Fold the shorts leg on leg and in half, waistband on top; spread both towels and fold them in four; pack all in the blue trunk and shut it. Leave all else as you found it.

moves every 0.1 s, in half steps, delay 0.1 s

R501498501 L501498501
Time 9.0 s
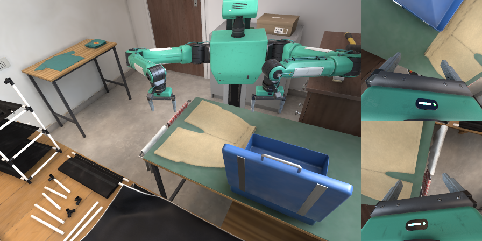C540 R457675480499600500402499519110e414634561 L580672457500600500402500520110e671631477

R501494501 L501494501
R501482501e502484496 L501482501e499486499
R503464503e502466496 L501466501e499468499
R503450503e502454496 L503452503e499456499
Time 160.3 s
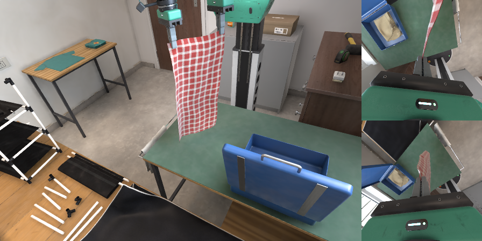C540 R482582454502599490459510590002e439530543 L529581476503599490458510590002e611535440

R462498475494524500500 L476496435493526498500
R463496474494524500500 L476498435494524497500
R466496477494524497500 L478498434494524497500
R466496480493524498500 L476496435493524498500
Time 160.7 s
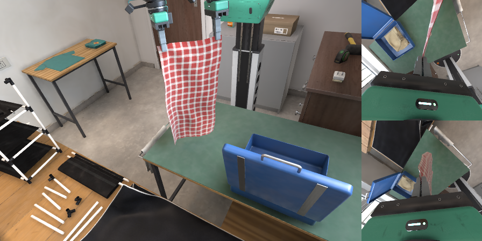C540 R474582448502599486476514596002e439531543 L524581461503599486475514596002e611535440

R467496481493524498500 L476496438494524500500
R470496482493524498500 L477498439493524498500
R471496483494524497500 L477498439493526498500e489496502
R474498486494524497500 L477498442493526498500
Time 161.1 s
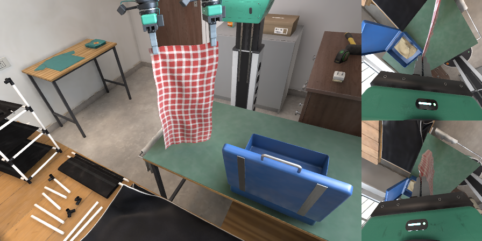C540 R466581444500598481493519598002e438532543 L518581447501598481493519598002e610536440

R478498488494524500500 L477496445493522501500
R479498486493522501500 L478500449493520501500
R481500485491520502500 L478500452493520501500
R482502486493520504500 L478502452494520503500
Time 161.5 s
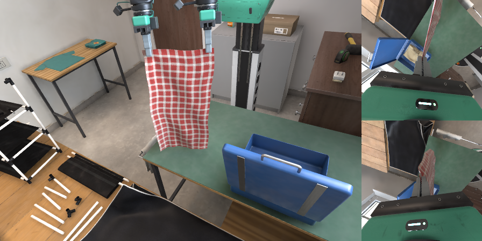C540 R461581440497597477510523597002e438532543 L513581435498597477510523597002e608535441

R481502488494520503500e509494489 L477502451493520504500
R484502488494518503500e508498490 L478502452491520502500
R485502487493518501500e506504492 L478504455491520502500
R485506489493520501500 L477506456494520503500e482522501
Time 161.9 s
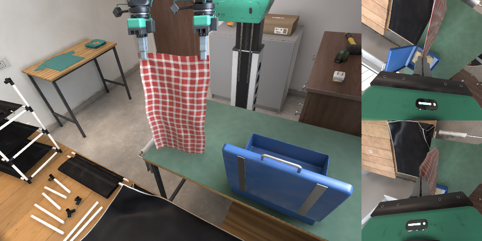C540 R457582437492596473523528593002e439531543 L507582424492596473523528593002e605537441

R486506491493520501500 L475506455494520503500e480522502
R488506489494520503500 L478506455493518501500
R491506490494518503500 L479506459491518502500
R492502491494516503500 L481506464494516503500
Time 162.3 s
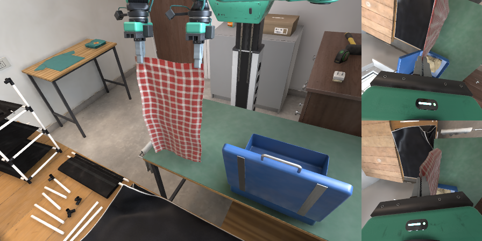C540 R454584434487595470536532588002e440532542 L502583414487595470536532588002e602540441

R492504494494516503500 L483506469494514503500
R493504495494514503500 L486504472494512503500
R496504496496512501500 L488502478496512501500
R497502497497510500500 L490502482496510501500
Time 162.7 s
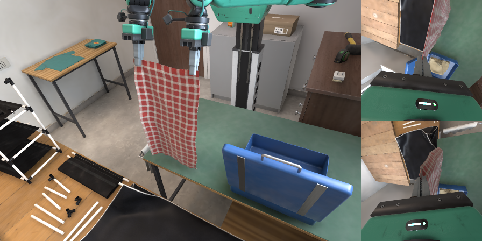C540 R452586432482593468544536582002e440532541 L498585407483593469544536582002e600541441

R499502499499506501500 L494502487496506501500
R500500500499504501500 L495500491497504500500
L499498496
L501498501500502500500
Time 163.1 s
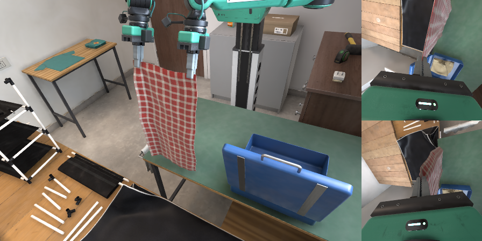C540 R451586431481593468548537579002e441532540 L496586404481593468548537579002e598542442

hold
hold
hold
hold
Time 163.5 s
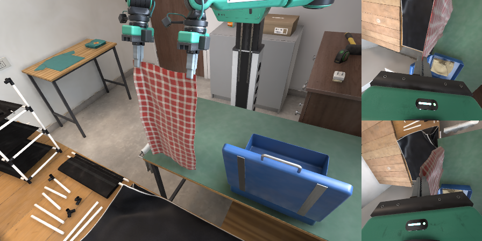C540 R451586431481593468548537579002e441532540 L496586404481593468548537579002e598542442

hold
L503498503
hold
hold
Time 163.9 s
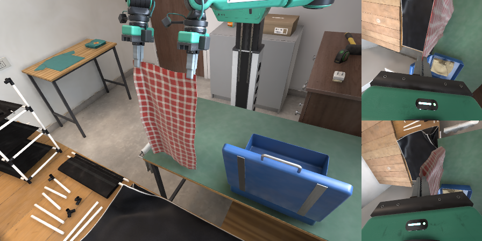C540 R451586431481593468548537579002e441532540 L496586404481593468548537579002e598542442

hold
hold
hold
hold
